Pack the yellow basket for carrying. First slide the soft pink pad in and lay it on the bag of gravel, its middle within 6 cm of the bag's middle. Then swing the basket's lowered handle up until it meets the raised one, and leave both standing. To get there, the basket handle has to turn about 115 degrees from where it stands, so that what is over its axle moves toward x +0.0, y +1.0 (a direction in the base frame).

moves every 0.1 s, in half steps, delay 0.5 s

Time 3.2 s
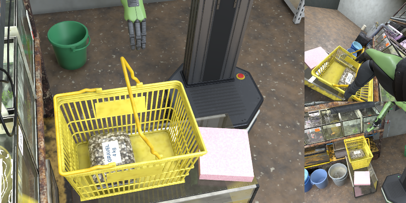C549 R494702494500600500522500402096t515488623i521606624m504606625r487607622e474596560

hold
R510500498493494507500
R523500494482486516500t500501500i500499500m500499500r500499500
R535500492474478525500
R542502488471476530500t500502501i500499501m500498500r500498500
R546506486471476536500t500501500m500499500r500499500
R551512482474476539500t500502501i500498501m500498500r500498500
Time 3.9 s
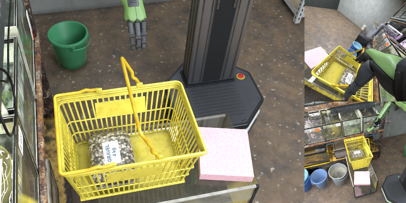C549 R495702494498600498523499403096t515488623i521606624m504606625r487607622e474597562

R552514481480476541500t500501500i500499500m500499500r500499500
R553516479484476543500i500499500m500498500r500499500
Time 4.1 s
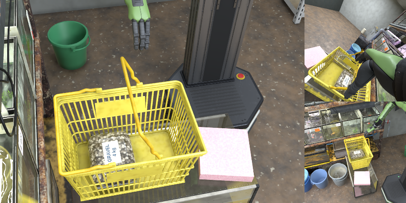C549 R498702493490599489531492405096t515489623i521604624m504606625r487606622e474603568

R556518479490474545500
R559522479494472547500t500501500m500498500r500499500
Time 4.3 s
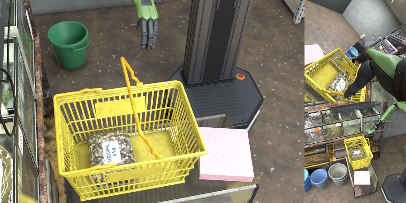C549 R502702491479595477540487409096t515490624i521604625m504605625r488605622e476614576

R559522479498470548500t500501501
R559524479501468548500t500502501i500505499
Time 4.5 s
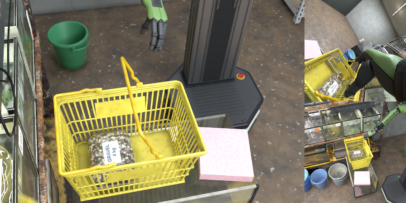C549 R507703489468589468549487414096t515491624i521602625m504604625r488604622e481627583

R560526480505466549500i500503499m500499500r500498500
R563528480510462551500i500503499r500499500
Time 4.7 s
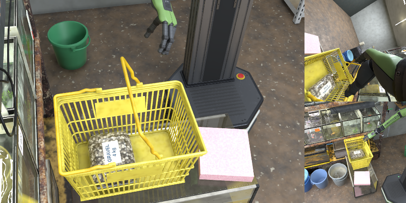C549 R512705486458582461559492419094t515491624i521598626m504603625r488603622e490640586

R565528482512458551500t500502500r500498500
R568528482515456551500t500506501i500499500m500498500r500498500
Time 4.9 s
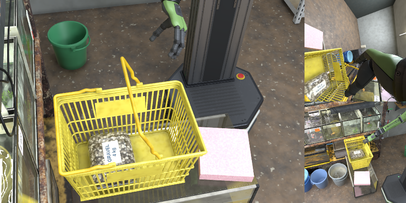C549 R518707484448573455567502426093t515492624i521598627m504602625r488603622e500650587

R568530482519452549500t500501500i500498500
R568530482521450548500t500503500i500497500m500498500r500498500
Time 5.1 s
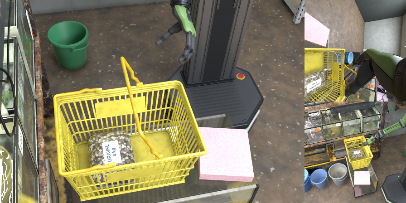C549 R524709481442564450574516435093t515493624i521601626m504602625r488602622e510658587

R566528483522446546500t500499499m500498500
R565526482522444543500t500503500r500498500
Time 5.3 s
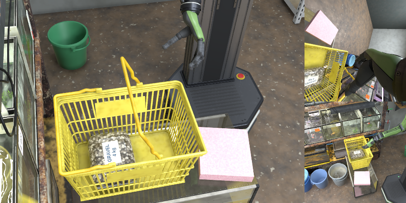C549 R531712479439556444578533447093t515494625i521601626m504601625r488601622e520664585

R563526483521442542500t500499500i500501500
R562526482519440538500t499500500i500500499m500499500
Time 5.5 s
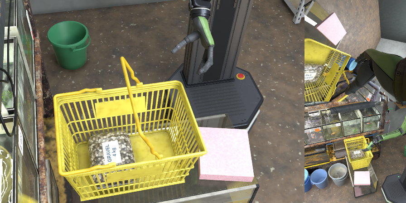C549 R538715476440549437579550463088t515497625i521600626m504600625r488600622e529668583

R560526483519440535500t500502500i500499500r500499500
R560524483519440532500t500508501i500496501m500498500r500498500
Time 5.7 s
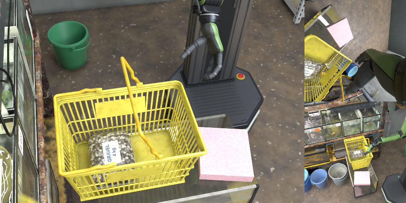C549 R545717474444544430574565482086t515497625i521598626m504599625r488599622e538670579

R556522485518440531500t500501500i500498500
R553518485515442525500t500504500i500495500m500497500r500498500
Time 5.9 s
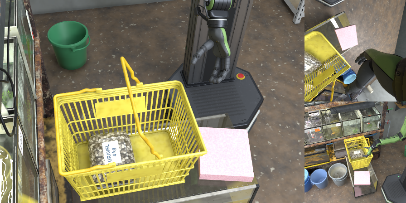C549 R552720472453542422565576503085t515498625i521598626m504598625r488598622e544671576

R546516486512448522500t500498499i500502499m500499500
R539514488510454518500t500504500i500499500m500497500r500498500
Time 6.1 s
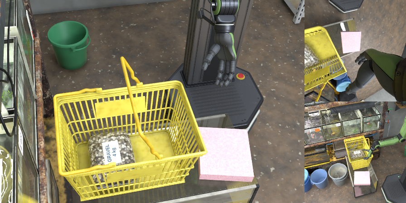C549 R558723470466543416552583521085t515498625i521598625m504598625r488598622e549672572

R534512491509462514500t500498500m500499500
R530508492506470511500t500498500m500499500
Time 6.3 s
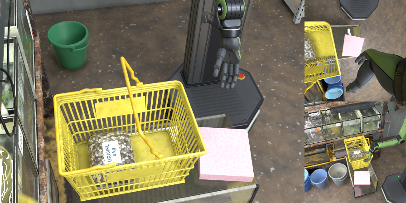C549 R565725468479545413536586536079t515502625i521595626m504596625r488596622e554671568

R518506495504480507500
hold
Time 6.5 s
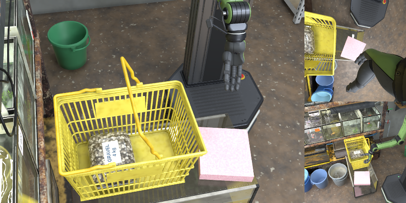C549 R570727466493548413521586546077t515502625i521594625m504595625r488595622e557671565

R503500500
R501498501500500500500
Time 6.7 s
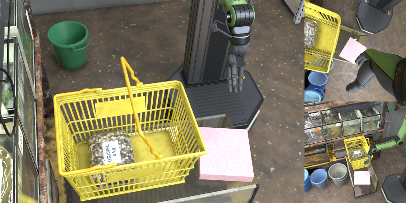C549 R574729465503551414509586551076t515503625i521594625m504594625r488594622e559670563

hold
R500500500
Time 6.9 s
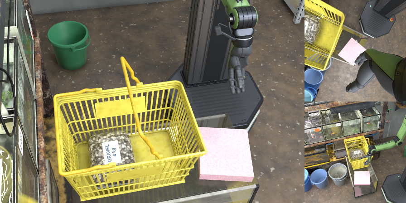C549 R577730465508552415502585553078t515501625i521593626m504594625r488594622e560670561

R500504500
R500510500e500510500
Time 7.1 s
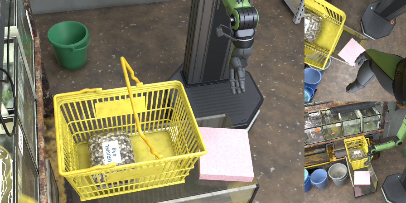C549 R577730465509553415502585553078t515500625i521593626m504594625r488594622e561670561

R500518500e500520500
R500526500e500530500
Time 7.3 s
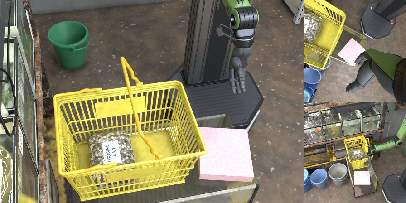C549 R577729465509553416502585553078t515500625i521593626m504594625r488594622e561670561

R500534500e500536500
R500544500e500542500
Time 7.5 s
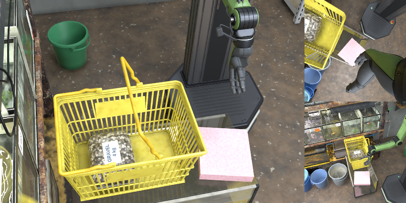C549 R577730465509553416502585553078t515500625i521593626m504594625r488594622e561670561

R500552500e501544499
R500552500e500544497
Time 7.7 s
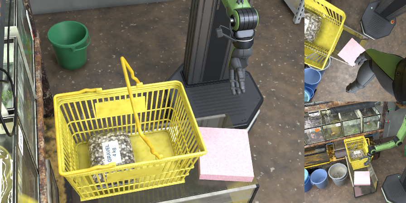C549 R577732465509553416502585553078t515500625i521593626m504594625r488594622e561672561

R500548500e501542499
R500542500e500542500
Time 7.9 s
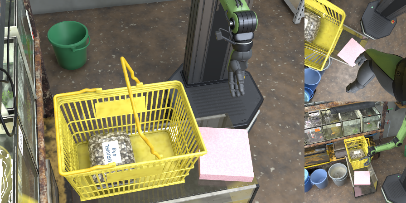C549 R577735465509553416502585553078t515500625i521593626m504594625r488594622e561676561

R500540500e500542500
R500542500e500542500
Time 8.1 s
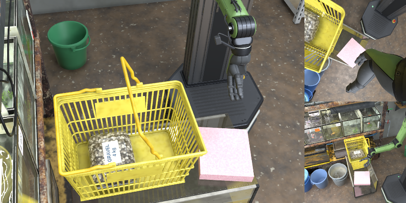C549 R577741465509553416502585553078t515500625i521593626m504594625r488594622e561680561

R500544500e500542500
R500542500e500542500
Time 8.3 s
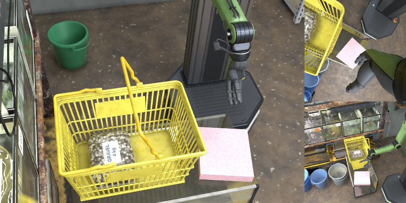C549 R577746465509553415502585553078t515500625i521593626m504594625r488594622e561685561

R500538500e500542500
R500540500e500542500
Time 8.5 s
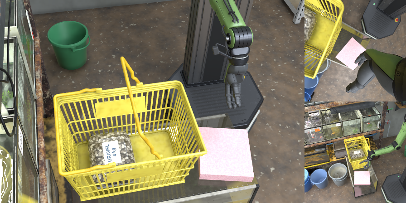C549 R577750465509553415502585553078t515500625i521593626m504594625r488594622e561689561

R500542500e500542500
R500544500e500542500
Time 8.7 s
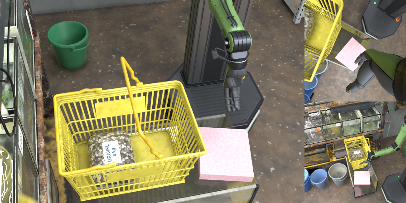C549 R577755465509553415502585553078t515500625i521593626m504594625r488594622e561694561

R501540499e500542500
R501542501e500544500
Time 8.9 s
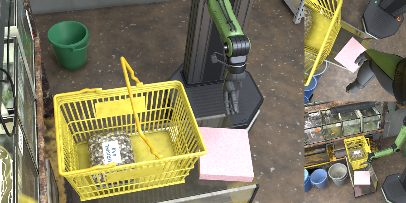C549 R577759465509553415502585553078t515500625i521593626m504594625r488594622e561698561

R501542501e500544500
R501542501e500544500
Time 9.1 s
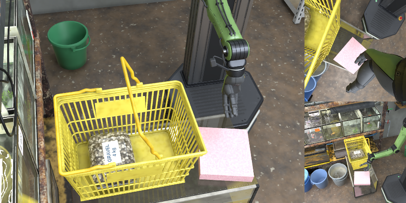C549 R577764465509553415502585553078t515500625i521593626m504594625r488594622e561703561

R500542500e500544500
R500542500e500544500
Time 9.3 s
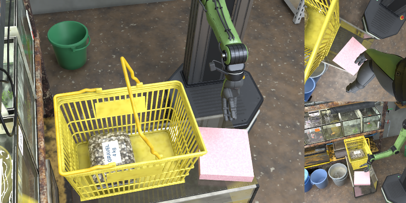C549 R577769465509553415502585553078t515500625i521593626m504594625r488594622e561707560

R500544500e500544500
R500546500e500544500
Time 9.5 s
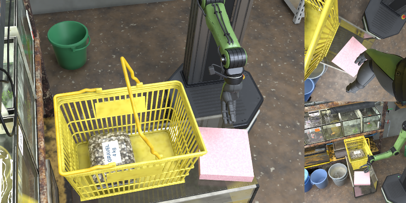C549 R577773465509553416502585553078t515500625i521593626m504594625r488594622e561712561

R500544500e500544500
R500542500e500544500
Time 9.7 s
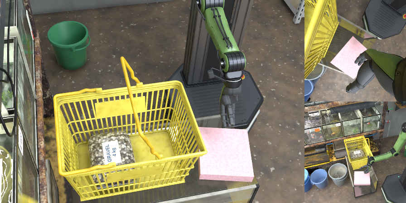C549 R577777465509553415502585553078t515500625i521593626m504594625r488594622e561716561

R500540500e500544500
R500536500e499544501
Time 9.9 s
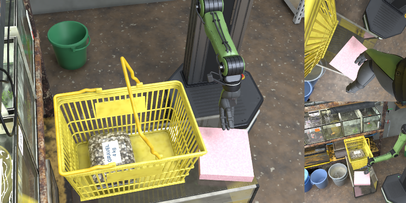C549 R577782465509553415502585553078t515500625i521593626m504594625r488594622e561721561

R500528500e500540503
R500518500e499526501
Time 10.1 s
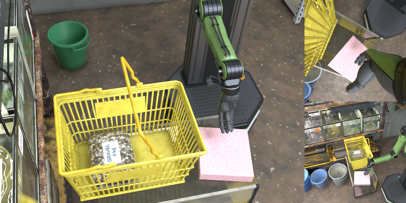C549 R577787465509553415502585553078t515500625i521593626m504594625r488594622e561726561

hold
hold
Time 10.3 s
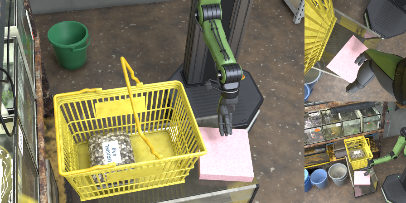C549 R577791465509553415502585553078t515500625i521593626m504594625r488594622e561730561

hold
hold
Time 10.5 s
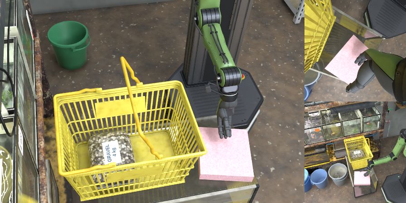C549 R577794465509553416502585553078t515500625i521593626m504594625r488594622e561735561

R500524497
R500544497
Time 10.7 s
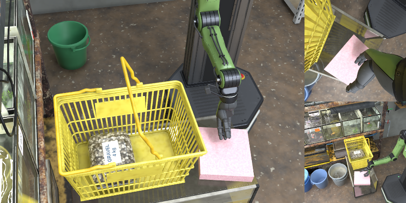C549 R577795465509553415502585553078t515500625i521593626m504594625r488594622e561736561

R499548499
R499538501
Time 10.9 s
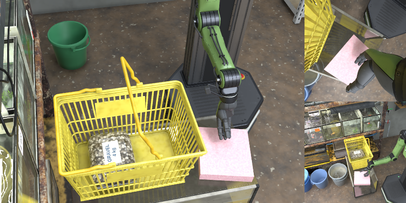C549 R577795465509553415502585553078t515500625i521593626m504594625r488594622e561736561

R497522514503500500500
R495510526507500501500
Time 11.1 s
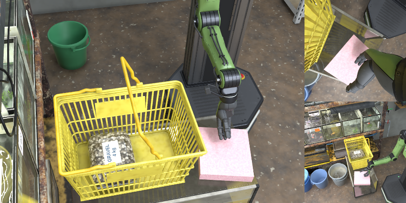C549 R577797465509553415502585553078t515500625i521593626m504594625r488594622e561736560

R491506538511498503500m500501500
R491504544511498503500
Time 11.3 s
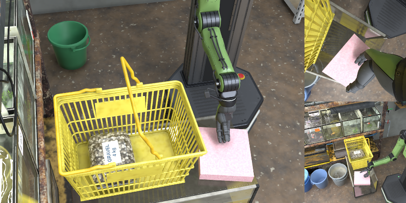C549 R577802464509553415502585553078t515500625i521593626m504594625r488594622e561735559

R490504548513500504500i501502499m500503500
R488504550514500503500m500504500
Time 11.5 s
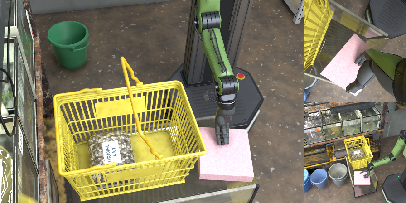C549 R576804465508553416502585553077t515500625i521592626m504592625r488594622e561735559

R487504551514500503500i501503499
R487504551514500503500i500503500m500505500
